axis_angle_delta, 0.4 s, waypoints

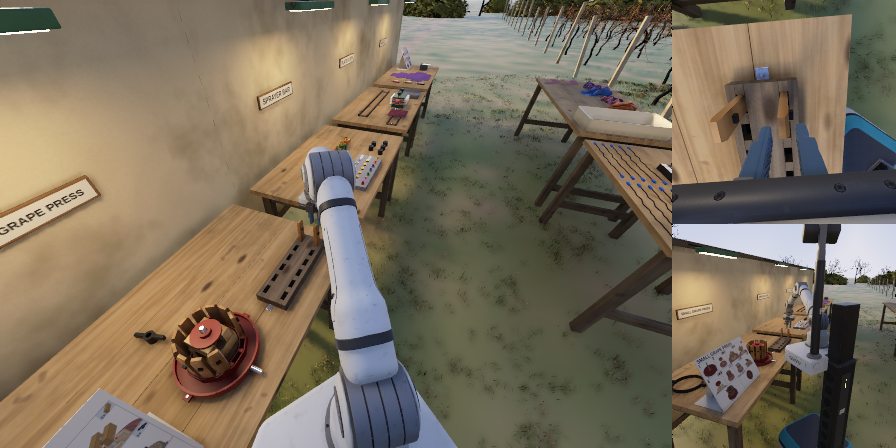R 704 -211 167, 1 0 -100, -78 -62 -1, 24. Base. Camera -4 108 844, 64 -38 -67, -50 -86 0

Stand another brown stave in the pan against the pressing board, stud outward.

position: 0.0 0.1 -3.3; rotation: -0.59 0.36 -0.72 1.1
base: 0.0 0.0 0.0
